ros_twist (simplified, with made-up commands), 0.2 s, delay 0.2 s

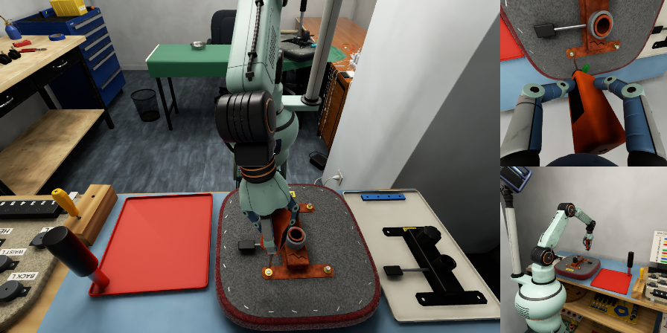R 606 -23 252, 18 21 -96, 54 79 28, 38, tips 0 -23 144, 22 13 145, -29 15 146. Base. Camera 866 -80 679, -73 2 -68, 2 100 1

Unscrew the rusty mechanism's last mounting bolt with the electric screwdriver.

twist: {linear: {x: 0.000, y: 0.000, z: 0.000}, angular: {x: 0.00, y: 0.00, z: 0.00}}
gripper: {position: 0.024}
thumb: {thumb_x: 0.000, thumb_y: 0.000, thumb_z: 0.000}
index: {index_x: 0.000, index_y: 0.000, index_z: 0.000}
middle: {middle_x: 0.000, middle_y: 0.000, middle_z: 0.000}
cmd_vel: {linear: {x: 0.000, y: 0.000}, angular: {z: 0.00}}
